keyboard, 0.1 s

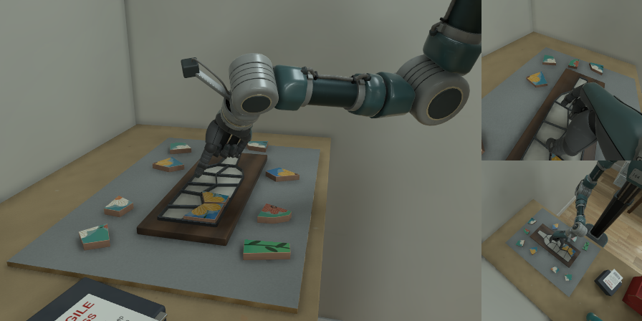R -69 282 715, -45 89 3, 13 4 99, 43, tips 15 7 125, 15 86 125, 6 43 74, -10 40 66, -21 39 59. Base. Camera 354, 0 36 93, 100 0 0

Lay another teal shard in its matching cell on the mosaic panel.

> a8 w26 q2 j1
